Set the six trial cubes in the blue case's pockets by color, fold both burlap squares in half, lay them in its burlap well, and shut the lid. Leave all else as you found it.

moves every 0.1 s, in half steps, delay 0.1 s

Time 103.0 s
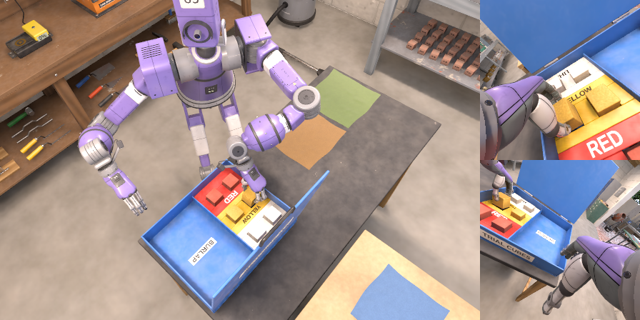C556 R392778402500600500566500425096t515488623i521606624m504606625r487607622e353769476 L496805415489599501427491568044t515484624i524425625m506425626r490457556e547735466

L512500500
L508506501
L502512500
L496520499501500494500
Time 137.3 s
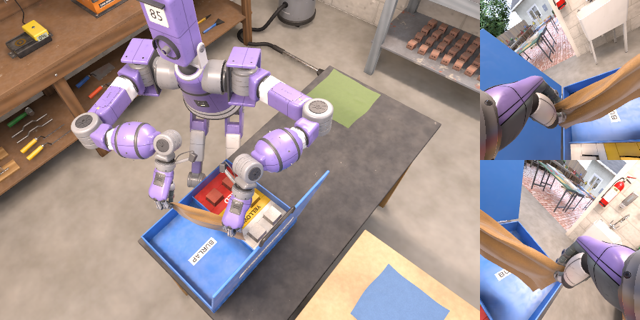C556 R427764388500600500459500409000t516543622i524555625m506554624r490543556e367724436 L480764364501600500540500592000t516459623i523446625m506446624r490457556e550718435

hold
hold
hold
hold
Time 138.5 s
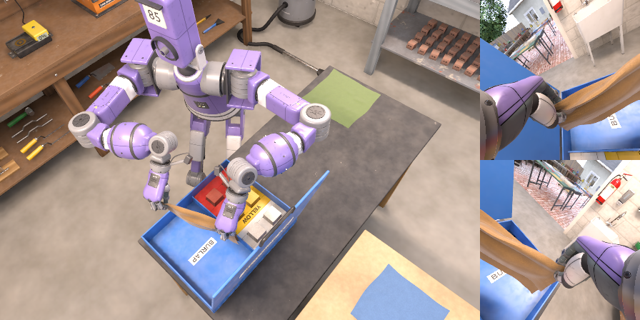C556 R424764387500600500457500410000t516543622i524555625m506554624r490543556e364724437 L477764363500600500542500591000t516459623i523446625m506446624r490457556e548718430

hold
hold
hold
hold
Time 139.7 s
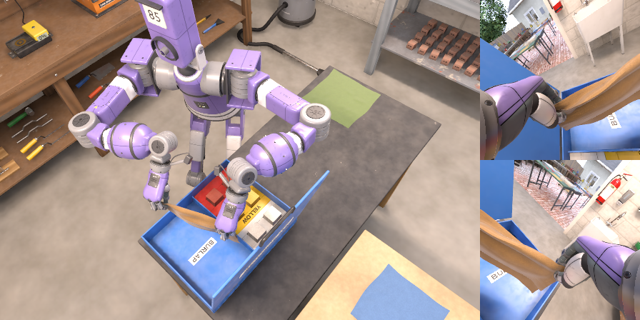C556 R424763387500600500457500410000t516543622i524555625m506554624r490543556e364724437 L476764362500600500543500590000t516459623i523446625m506446624r490457556e548718430

R475504462500520500500 L452504428500520500500
R471506453500524500500 L442504413500526500500
R469506451500526500500 L439506408500528500500
R469510451500526500500 L439508408500526500500e399508447
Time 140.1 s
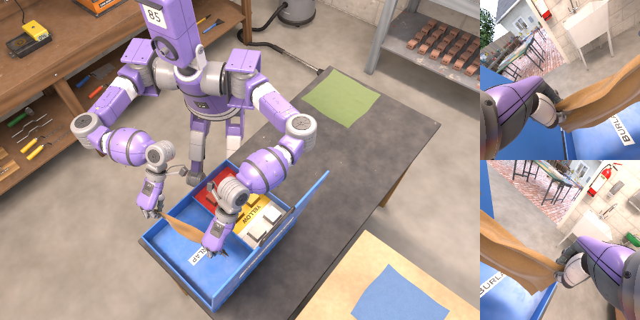C556 R419764379500600500444500417000t516543622i524555625m506554624r490543556e366725436 L466764347500600501556499583000t516459623i523446625m506446624r490457556e536719420

R470522457500522500500 L445524419498522502500e400514453
R473540464500518500500 L455538433498518502500
R482556473498510500500 L470556455498510500500
R488570484e500530500 L481572475
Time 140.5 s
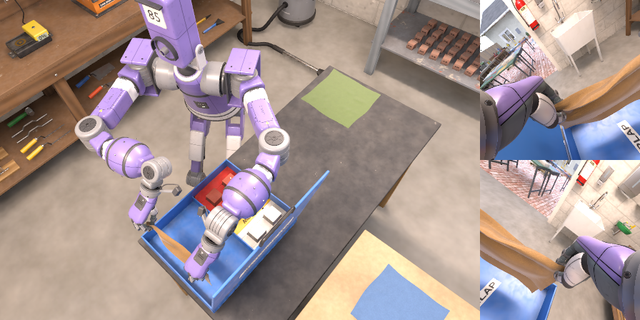C556 R413770371500600501432501426000t516543622i524555625m506554624r490543556e369727435 L455770332500600501568500573000t516459623i523446625m506446624r490457556e515723411

R495570495498502502500 L493572491
R501564504 L504566503
R514556514500500500500 L516556515
R525550524 L525550524
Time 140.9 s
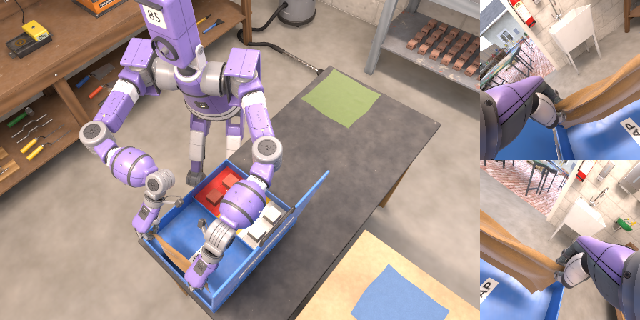C556 R412785370500600500431500427000t516543622i524555625m506554624r490543556e370734435 L454785330500600500568500573000t516459623i523446625m506446624r490457556e510730409

R530548531 L530548531
R533548535 L531548535
R533550537e514526500 L533550537e548512519
R535552538e516526500 L535554538e547512521
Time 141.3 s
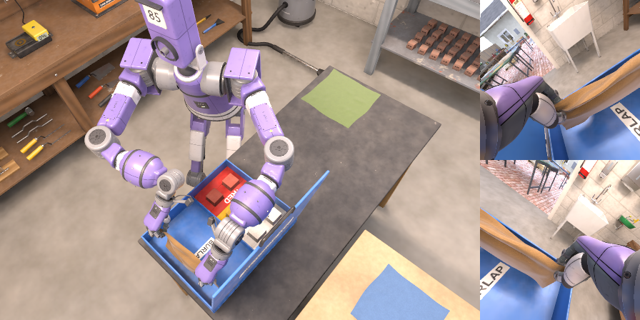C556 R419795376500600500432500427000t516543622i524555625m506554624r490543556e371740435 L461795337500600500568500573000t516459623i523446625m506446624r490457556e520735412

R535554538e518530501 L535554538e543516523
R537554540e520534501 L537554538e543518523
R537552540e522532501 L537552540
R535552540 L537552540
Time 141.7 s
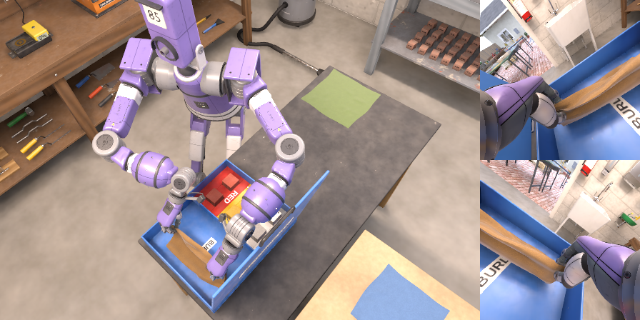C556 R426806384500600500432500427000t516543622i524555625m506554624r490543556e375746435 L468806344500600500568500573000t516459623i523446625m506446624r490457556e529738417

R535548538 L535548538
R533544535 L533542535
R530532531 L530532533
R524520526 L524522526
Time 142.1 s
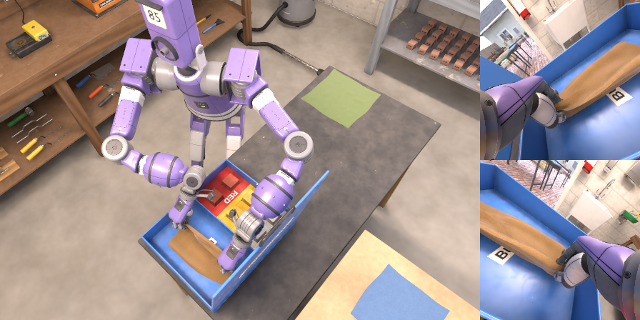C556 R433815392500600500432500427000t516543622i524555625m506554624r490543556e380753436 L475815352500600500568500573000t516459623i523446625m506446624r490457556e537741422

R515512518 L516512516
hold
L500502500502502500500
hold
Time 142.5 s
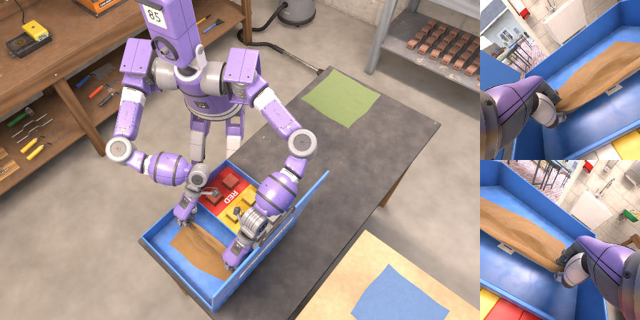C556 R436817395500600500432500427000t516542622i524555625m506554624r490543556e383756436 L478817355500600500568500573000t516460623i523446625m506446624r490457556e540742424

L500502500500500500500
hold
hold
hold
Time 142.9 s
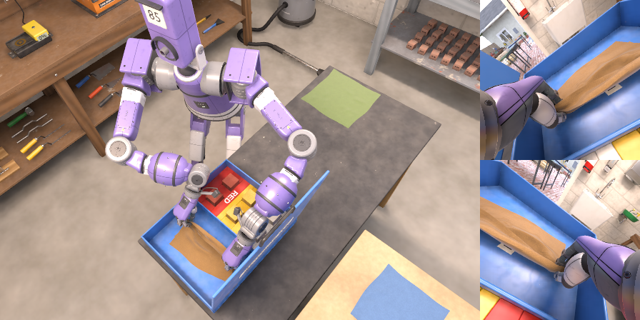C556 R436817395500600500432500427000t516542622i524555625m506554624r490543556e382756436 L478817355500600500569500573000t516460623i523446625m506446624r490457556e540742424

Rt500502499i499498499m500500499r500500502 L500500500t500496499i499501499m500501499r500500501
Rt499492502i500506501m500508501r500499505 Lt499506501i500493500m501493501r500501505
Rt499484503i500513501m500514502r500497509 Lt499514501i500486500m501486501r500503507
Rt499483502i500513501m500514502r500498508 Lt499516501i501486500m500486501r500501506
Lt500511501i500491501r500501506
Rr500500502
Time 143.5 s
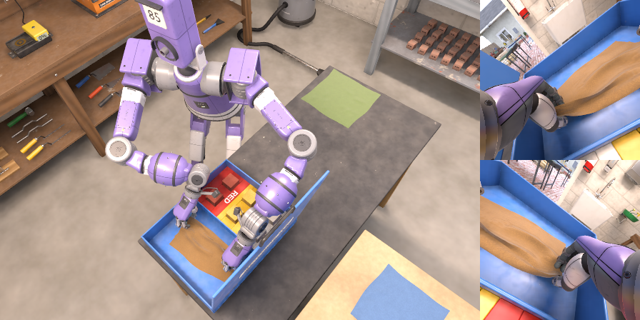C556 R436817395500600500432500427022t515529624i524566626m506566625r490540564e382756436 L478817355500600500569500573022t515471624i523434625m506434625r490460562e540742424

hold
hold
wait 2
R500502500 L500496500
R502504502 L504494503
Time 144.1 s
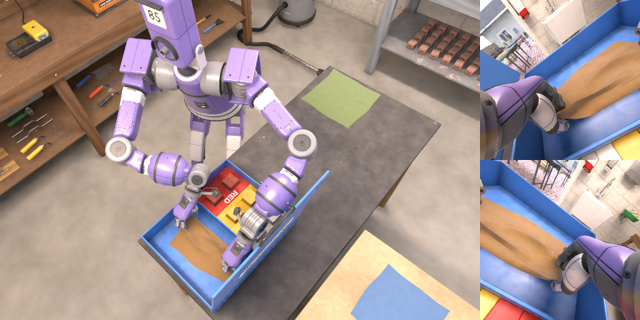C556 R436817395500600500432500427030t515524624i523569626m506569626r490540566e382756436 L478817355500600500569500573030t515476624i523430626m506430625r490460566e540742424

R511504510 L511492510
R517502519 L517494519
R523502524 L521496523
R523498524e514500498 L521494523
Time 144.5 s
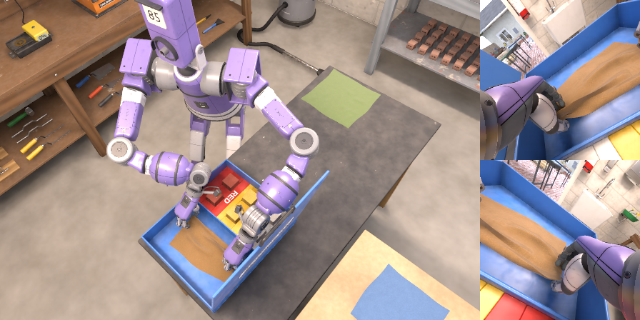C556 R437818396500600500431500427031t515524624i524570626m506570626r490540566e384757436 L480816357500600500569500573030t515476624i523430626m506430625r490460566e542741426

R517480519i500498499e509490495 L516478516
R509458509e501480492 L507460509
R504434503e496464487 L502440502
R502420500i500501500e495438479 L502426500
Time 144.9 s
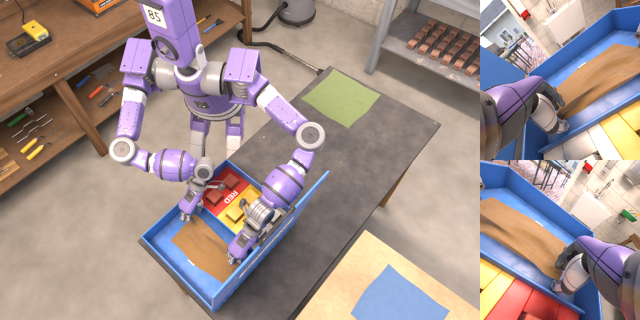C556 R441814400500600500432500427030t515524624i523569625m506570626r490540566e385755435 L483812360500600500568500573030t515476624i523431626m506430625r490460566e547738429

R500414500e495418477 L502420500
R500414502e499408480 L500422502
R500428502e500418486 L500436500
R502448500e501436492 L500452500
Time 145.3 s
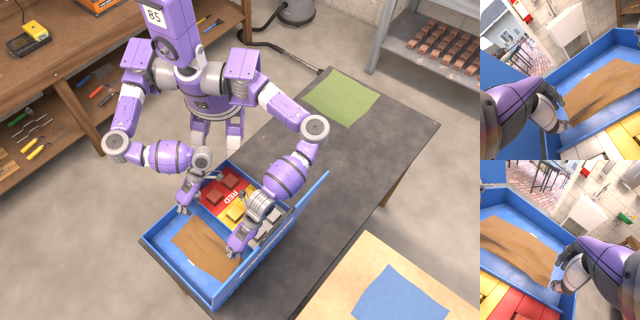C556 R441796400500600500432500427030t515524624i523569625m506570626r490540566e385740431 L483796360500600500568500573030t515476624i523431626m506430625r490460566e550733431

R500474500e503466496 L500476500
L500488500
R500500500
hold
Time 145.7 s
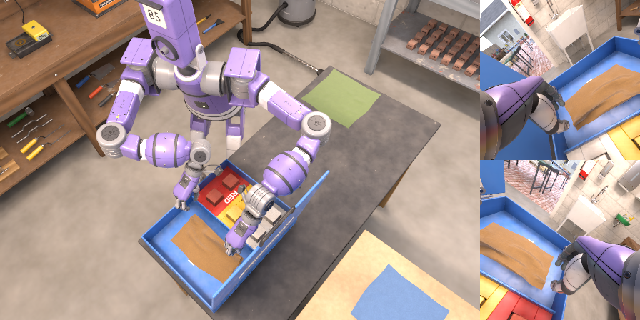C556 R441789400500600500432500427030t515524624i523569625m506570626r490540566e385731430 L483789361500600500569500573030t515476624i523431626m506430625r490460566e550730432

hold
hold
R476498498t500494500i500506500m500506499e479476503 L495494519500498500500t500505500i500495500m500495500
R448494498500498500500t500488500i500512500m500512499e452462509 L488484541500494500500t500510500i500490500m500490500
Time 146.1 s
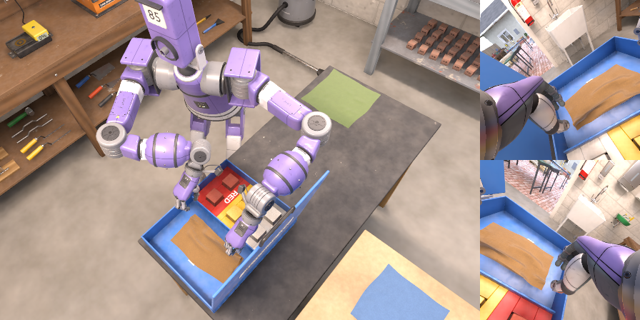C556 R441789400500600500432500427030t515524624i523570625m506570626r490540566e385731430 L483789361500600500568500573031t515476624i523430626m506430625r490460566e550730432

R419488498500496500500t500486500i500514500m500514500e426462519 L483472562500490500500t500514500i500486500m500486500
R405488500500494500500e413456529 L479468572500488500500
R393486498500494500500e405454540 L482472566500490500500
R395484499e404468548 L487480549500494500500
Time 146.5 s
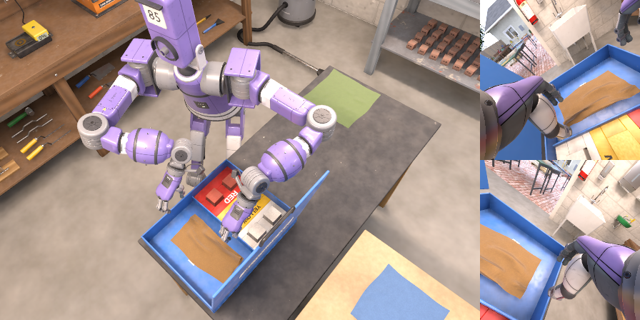C556 R424787400500600500434500425059t515510624i524584625m506584625r490540566e371723434 L480784374500600500563500578058t515489625i523416626m506416625r490460566e555729437

R393484496500496500500e405478557 L492490525500496500500
R395486497500494500500 L497498510
R395486497500494500500
R401486497500496500500
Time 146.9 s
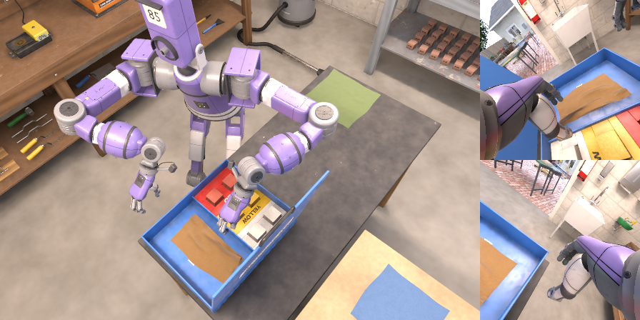C556 R402784400500600500437500422060t515509624i524584625m506584625r490540566e352718446 L478782379500600500561500579060t515490625i523416626m506416625r490460566e556728439

R419490498500496500500
R441494499
R468496499
hold
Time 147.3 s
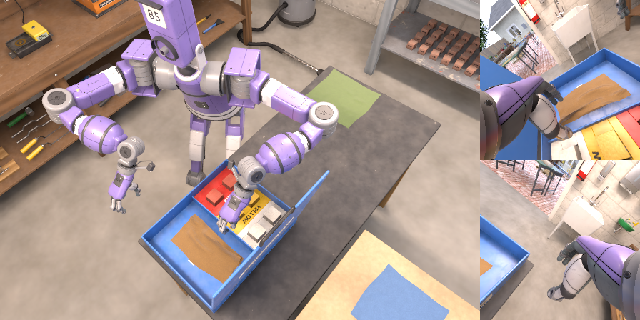C556 R386782400501600500439500421060t515509624i524584625m506584625r490540566e339718458 L478782379500600500561500579060t515490625i523416626m506416625r490460566e556728439

hold
hold
B498501503
B492504511
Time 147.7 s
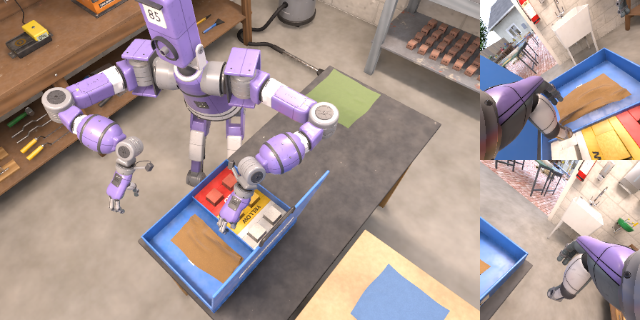C556 R386782400500600500439500421060t515509624i524584625m506584625r490540566e338718459 L478782379500600500561500579060t515490625i523416626m506416625r490460566e556728439

L502500500 B483509522
B474514534
B465519545
B458522555
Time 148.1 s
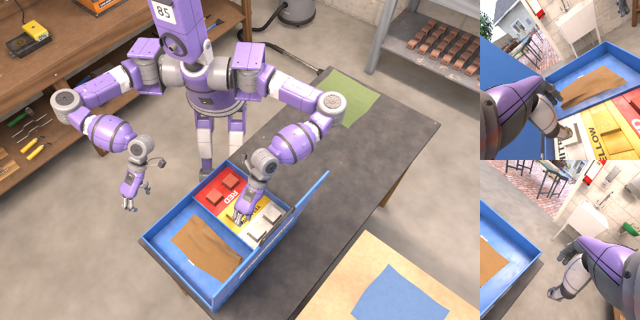C556 R400782402500600500445500417060t515509624i524584625m506584625r490540566e346718458 L494782388500600500555500583060t515490625i523416626m506416625r490460566e565728450

B452525563
B445528572
B441529577
B439530579
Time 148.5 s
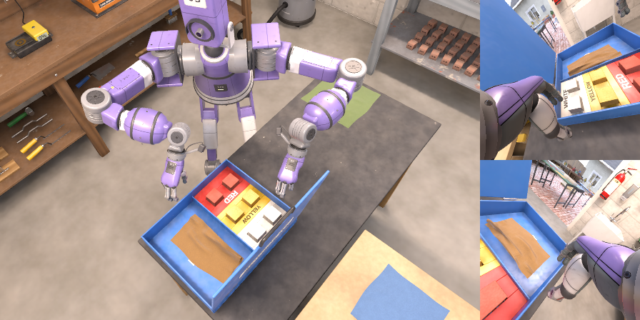C556 R437782413500600500461500408060t515509624i524584625m506584625r490540566e371718458 L532782417500600500538500592060t515490625i523416626m506416625r490460566e588728489

B438530581
B438530581
B439530580
B441529576
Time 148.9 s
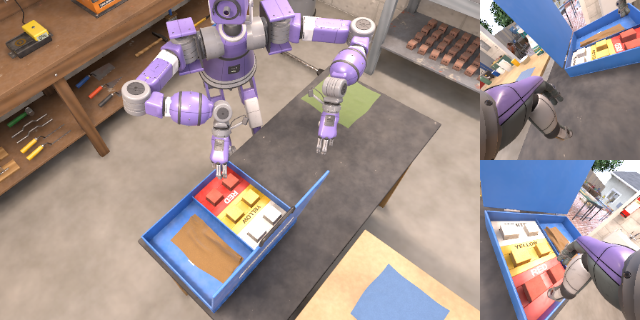C556 R477782436500600500484500401060t515509624i524584625m506584625r490540566e403718464 L569782462500600500516500599060t515490625i523416626m506416625r490460566e606728545

B447526569
B452524563
B460521554
B467517544
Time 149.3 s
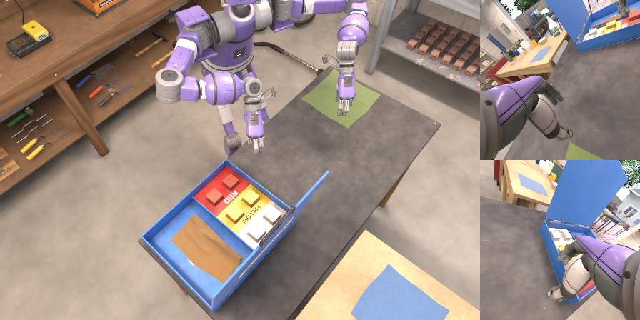C556 R506782462500600500504500400060t515509624i524584625m506584625r490540566e430718476 L591782506500600499496501600060t515490625i523416626m506416625r490460566e612728597

B475514534
B484509522
hold
hold
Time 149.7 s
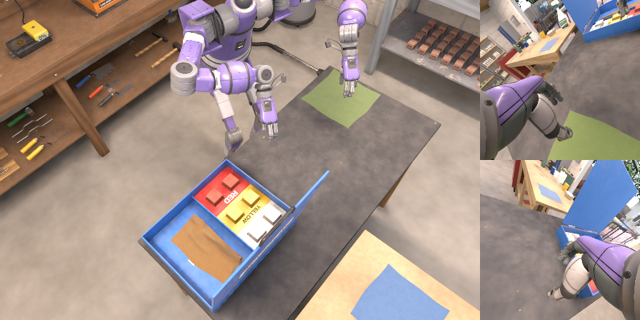C556 R518782476500600500512500401060t515509624i524584625m506584625r490540566e442718483 L598782527500600499487501599060t515490625i523416626m506416625r490460566e610728623

hold
hold
hold
hold
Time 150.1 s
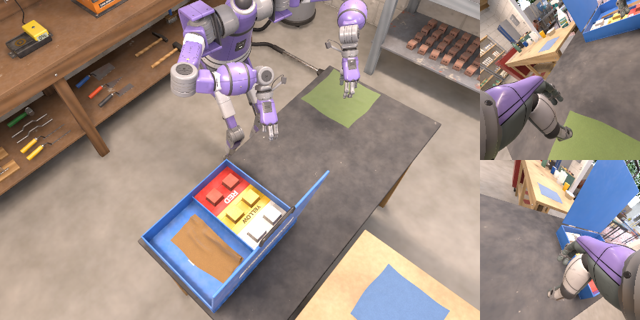C556 R517782475500600500512500401060t515509624i524584625m506584625r490540566e442718483 L598782525500600500488500599060t515490625i523416626m506416625r490460566e610728623

hold
hold
R520504517500494500500 L511504520500492500500
R543506537500488500500 L524510542500482500500
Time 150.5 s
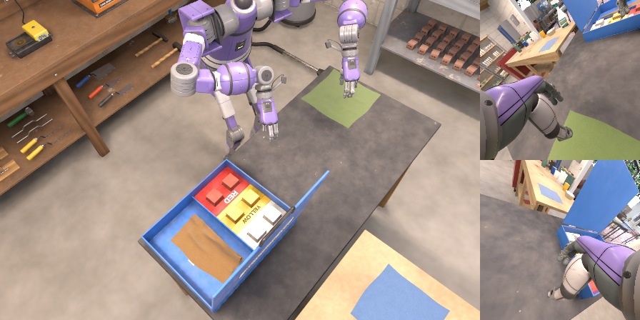C556 R518782475500600500512500401060t515509624i524584625m506584625r490540566e442718483 L598782525500600500487500599060t515490625i523416626m506416625r490460566e610728623

R569510555500480500500 L539514564500472500500
R579512564500476500500e581502500 L547516576500468500500
R586512572500474500500e592500506 L550518582500464500500
R586512572500476500500e595502512 L550520584500464500500
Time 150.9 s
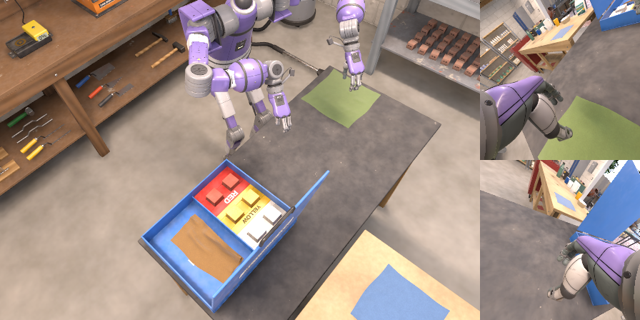C556 R532784486500600500527500404060t515509624i524584625m506584625r490540566e454719483 L606785539500600500467500595060t515490625i523416626m506416625r490460566e608728635

R587512570500476500500e589508515 L548518582500466500500
R587514570500474500500e588512521 L548520582502466500500
R587514570500474500500e583512525 L550518582502464500500
R585512569500476498500e580512530 L549518580500466500500
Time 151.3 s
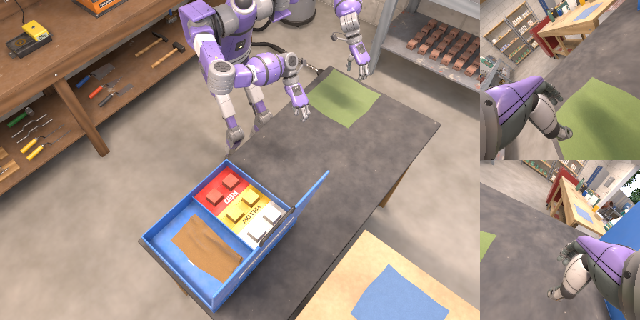C556 R550787501499600500544500410060t515509624i524584625m506584625r490540566e473720486 L617789556500600500445500583060t515490625i523416626m506416625r490460566e601728650

R587514570500474498500e578514534 L542528571500470500500
R588512572500474498500e579514540 L534540560500474500500
R585512569500474500500e572514543 L519556533
R585514569500474500500 L508564513500494500500
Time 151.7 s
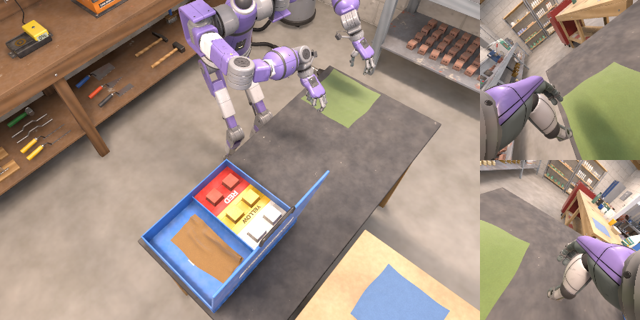C556 R568789515500600500559500419060t515509624i524584625m506584625r490540566e490723493 L625795570500600500429500570060t515490625i523416626m506416625r490460566e596727659

R581520565500476498500e560546545 L502562500
R569530555500480498500e544576541 L500550498
R541550534500488498500e522592530 L500530500
R516564513e501590518 L498510500
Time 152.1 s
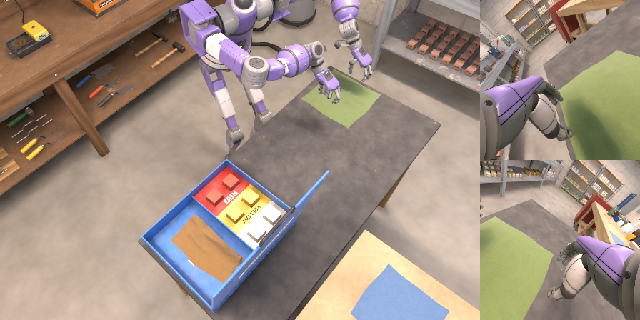C556 R584794528499600500571501430060t515509624i524584625m506584625r490540566e503732502 L625807570500600500428500569060t515490625i523416626m506416625r490460566e597728656

R502570500e490584513
R500556498e488566512
R498536498e493540507
hold
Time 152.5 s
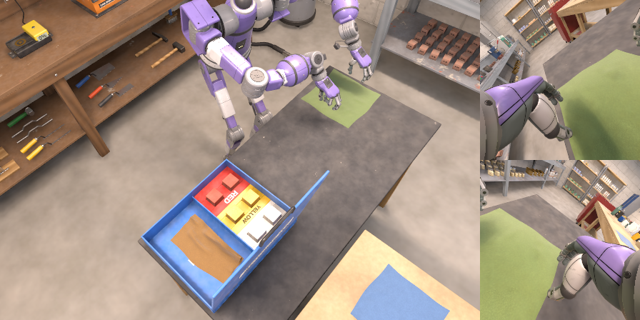C556 R585807529500600500572500430060t515509624i524584625m506584625r490540566e503748506 L625808570500600500428500569060t515490625i523416626m506416625r490460566e598728656

R500502500
hold
hold
hold
R501522504e499524510 L502522500500502500500
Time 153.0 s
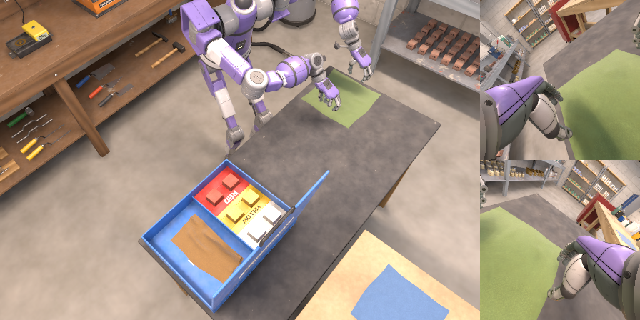C556 R585808528500600500572500430060t515509624i524584625m506584625r490540566e503750506 L625808570500600500428500569060t515490625i523416626m506416625r490460566e598728656

R503544507500502500500e497548522 L502544498
R503556509e494558527 L502556498500502500500
R503550509498502500500e494552527 L502550498500502500500
R501540504e493542521 L502540500
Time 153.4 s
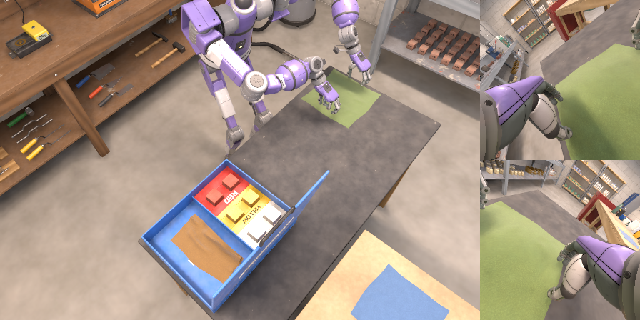C556 R586815530500600500571500430060t515509624i524584625m506584625r490540566e502758510 L626815570500600500429500570060t515490625i523416626m506416625r490460566e600729653

R500528502e494530515 L500528500
R500514500 L500514500
Li501499500
Lm501500500
